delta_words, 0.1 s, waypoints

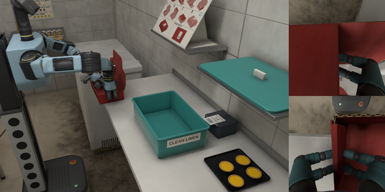R -213 740 1285, 3 100 -7, -37 7 93, 10, tips 19 -8 106, 19 19 106, -19 19 106, -19 -7 105. L -285 740 1488, 52 84 18, -33 0 94, 0, tips 19 6 108, 19 -7 108, -19 -7 108, -19 7 108. Base. Camera 1602, -1 48 87, 100 1 0

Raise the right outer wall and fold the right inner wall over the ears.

R right 1 down 18 near 2 tipnear 1 close 10t500505498i500491495m500491495r500508495 L right 1 down 1 near 1 tipaway 0t500496497i500506496m500507495r500494496 B500500500
